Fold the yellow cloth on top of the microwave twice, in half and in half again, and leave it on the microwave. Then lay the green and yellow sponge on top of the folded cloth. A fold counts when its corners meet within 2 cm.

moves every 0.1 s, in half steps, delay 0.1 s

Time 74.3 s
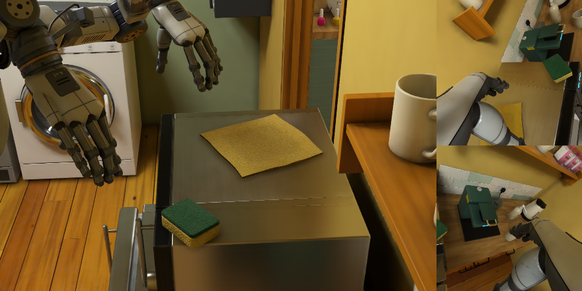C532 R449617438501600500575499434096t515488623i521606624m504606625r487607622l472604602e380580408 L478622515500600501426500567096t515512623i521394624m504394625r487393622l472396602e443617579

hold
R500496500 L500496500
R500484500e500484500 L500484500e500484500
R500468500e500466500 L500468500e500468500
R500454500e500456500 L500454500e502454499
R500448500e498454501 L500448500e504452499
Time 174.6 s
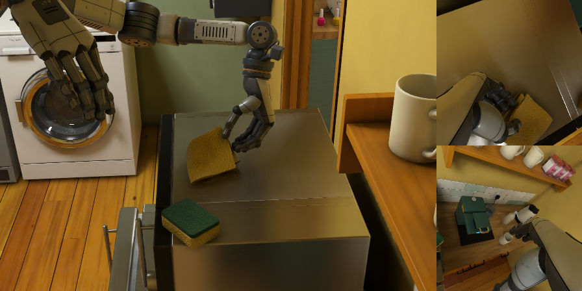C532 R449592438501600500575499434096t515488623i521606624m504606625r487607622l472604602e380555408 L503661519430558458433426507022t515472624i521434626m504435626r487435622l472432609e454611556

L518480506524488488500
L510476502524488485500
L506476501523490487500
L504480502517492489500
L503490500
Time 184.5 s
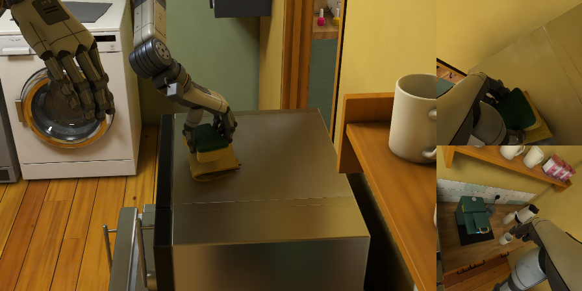C532 R449592438501600500575499434096t515488623i521606624m504606625r487607622l472604602e380555408 L490659512500600500404500470047t516489624i521426626m504427625r487430622l472430609e455586568

L519500554
L519502562
L521500563
L521500560
L516504549
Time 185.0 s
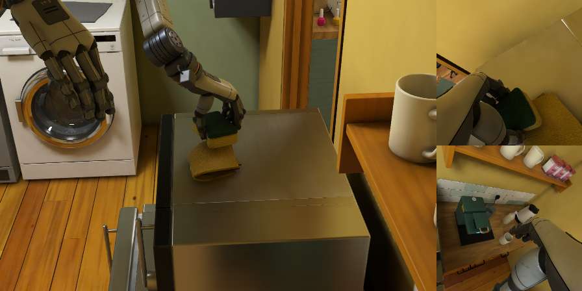C532 R449592438501600500575499434096t515488623i521606624m504606625r487607622l472604602e380555408 L495659527500600500405500470047t516489624i521426626m504427625r487430622l472430609e449580576

L511508535
L507506518
hold
hold
L499500498
hold
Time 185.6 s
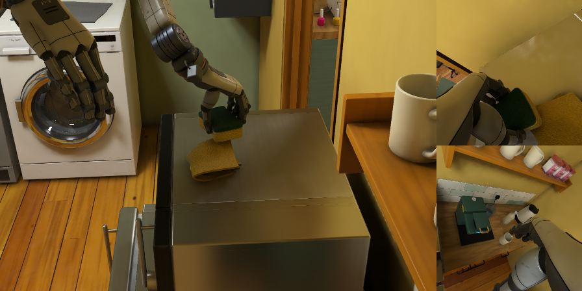C532 R449592438501600500575499434096t515488623i521606624m504606625r487607622l472604602e380555408 L498660533500600500405500470047t516489624i521426626m504427625r487430622l472430609e446577578

hold
L500504500
L500508500
L500510500
L500510500
L500512500
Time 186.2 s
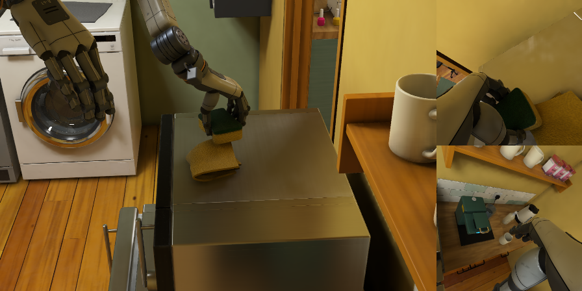C532 R449592438501600500575499434096t515488623i521606624m504606625r487607622l472604602e380555408 L497662533500600500405500470047t516489624i521426626m504427625r487430622l472430609e447577578

L501512502
L500512503
L500512503
L501510504
L501510504
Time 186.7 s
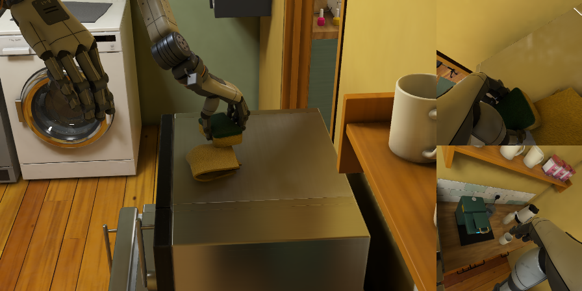C532 R449592438501600500575499434096t515488623i521606624m504606625r487607622l472604602e380555408 L497665534500600500405500470047t516489624i521426626m504427625r487430622l472430609e447578577

L500500500
hold
hold
hold
hold
hold
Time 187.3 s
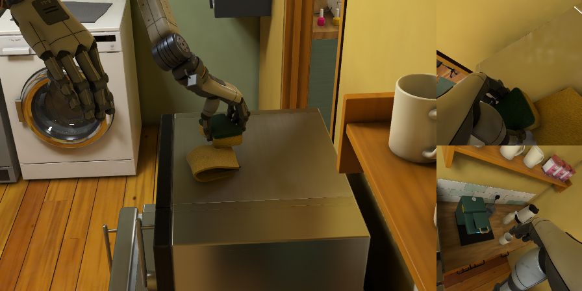C532 R449592438501600500575499434096t515488623i521606624m504606625r487607622l472604602e380555408 L497665534500600500405500470047t516489624i521426626m504427625r487430622l472430609e447578577

L500484500
L499470496
L492470478
L486480460
L481494446
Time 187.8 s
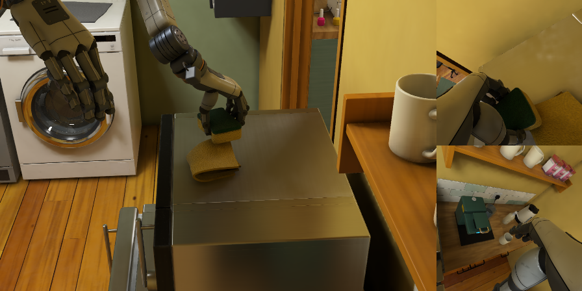C532 R449592438501600500575499434096t515488623i521606624m504606625r487607622l472604602e380555408 L496660529500600500405500470047t516489624i521426626m504427625r487430622l472430609e447578577

L482502440
L481504438
L480504441
L485502453
L491502466
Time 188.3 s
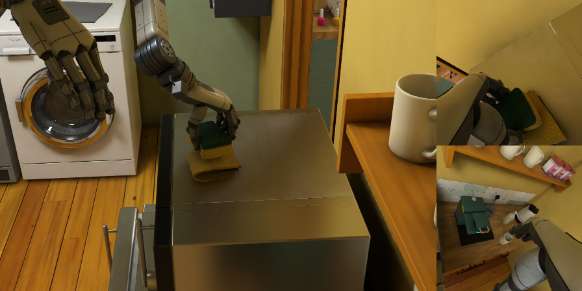C532 R449592438501600500575499434096t515488623i521606624m504606625r487607622l472604602e380555408 L491660515500600500405500470047t516489624i521426626m504427625r487430622l472430609e453585571

L495502484
hold
hold
hold
L500502500
L500508500
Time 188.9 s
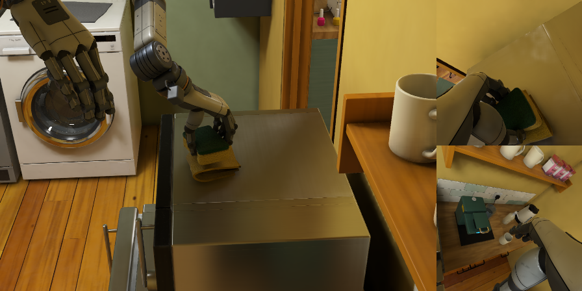C532 R449592438501600500575499434096t515488623i521606624m504606625r487607622l472604602e380555408 L490661512500600500405500470047t516489624i521426626m504427625r487430622l472430609e455587568

L500512500
L500512500
L500510500
L500510500
L499510498
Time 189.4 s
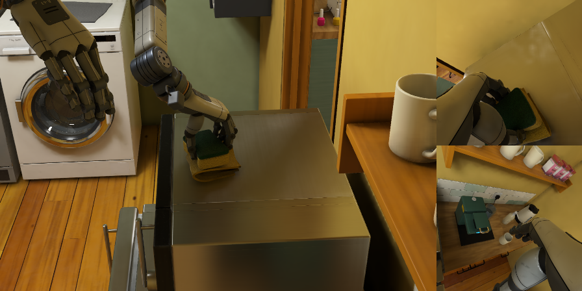C532 R449592438501600500575499434096t515488623i521606624m504606625r487607622l472604602e380555408 L490663512500600500405500470047t516489624i521426626m504427625r487430622l472430609e455588567

L496508498
L496506498
L495504497
L496504498
hold
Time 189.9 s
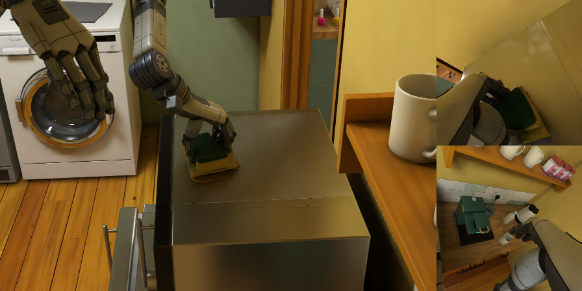C532 R449592438501600500575499434096t515488623i521606624m504606625r487607622l472604602e380555408 L489665512500600500405500470047t516489624i521426626m504427625r487430622l472430609e456589567

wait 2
Lt499496500i500499500m500499500r501500500l500498500
Lt499503501i500491501m500489501r500489501l500491501
Lt499512501i500481500m500482501r500477500l498476498
Lt499513500i500481499m500482500r500480500l499476496
Lt499510499i500487499m500486499r501484499l501484495
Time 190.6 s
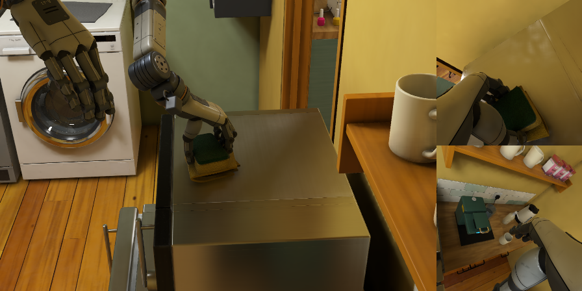C532 R449592438501600500575499434096t515488623i521606624m504606625r487607622l472604602e380555408 L489665512500600500405500470070t515497626i521411627m504413627r487413623l471412609e456589567

Lt500504499
Lr500496499l501498499
hold
hold
hold
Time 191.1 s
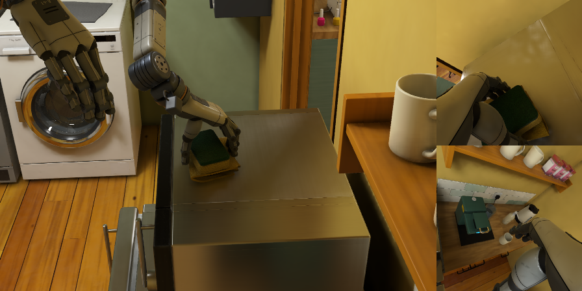C532 R449592438501600500575499434096t515488623i521606624m504606625r487607622l472604602e380555408 L489665512500600500405500470086t515504624i521402626m504403626r487402622l472402605e456589567

L500488500
L499470498
L498452501
L499444506
L498438517
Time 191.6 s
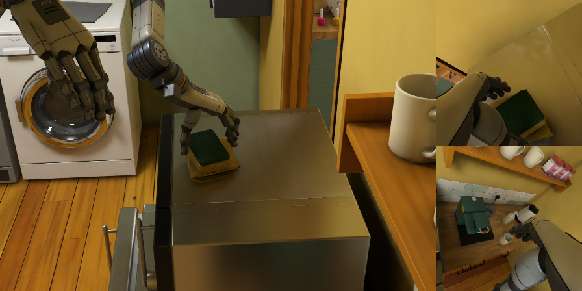C532 R449592438501600500575499434096t515488623i521606624m504606625r487607622l472604602e380555408 L489658512500600500405500470086t515504624i521402626m504402626r487402621l472402605e455587568

L498434535
L496434552
L495438563
L495448561
L497460547
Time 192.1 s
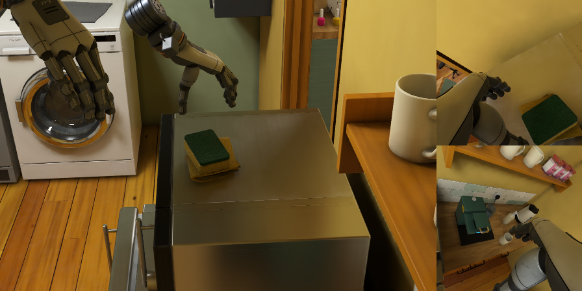C532 R449592438501600500575499434096t515488623i521606624m504606625r487607622l472604602e380555408 L488639526500600500405500470086t515504624i521402626m504402626r487402621l472402605e442573581

L499476527e470484520
Le486498511
hold
L500500500
hold
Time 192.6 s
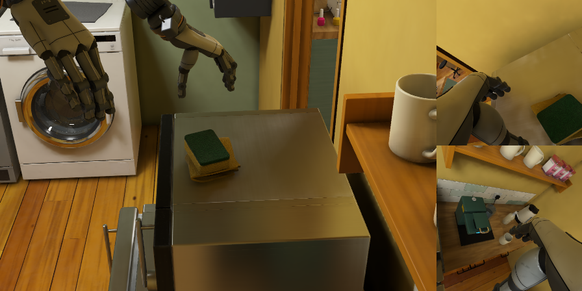C532 R449592438501600500575499434096t515488623i521606624m504606625r487607622l472604602e380554408 L488636529500600500405500470086t515504624i521402626m504402626r487402621l472402605e439571584

hold
hold
hold
hold
hold
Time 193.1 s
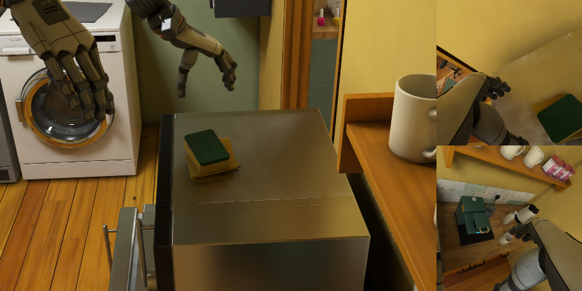C532 R449592438501600500575499434096t515488623i521606624m504606625r487607622l472604602e380555408 L488636529500600501405500470086t515504624i521402626m504402626r487402621l472402605e439571584

hold
hold
hold
hold
hold
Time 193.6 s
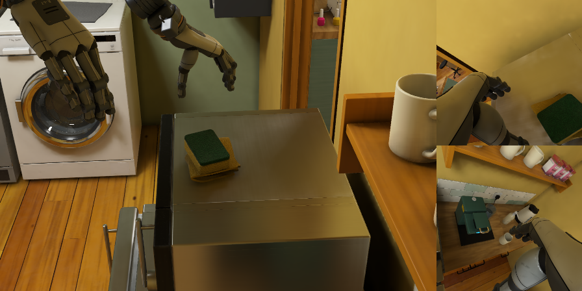C532 R449592438501600500575499434096t515488623i521606624m504606625r487607622l472604602e380555408 L488636529500600501405500470086t515504624i521402626m504402626r487402621l472402605e439571584

done
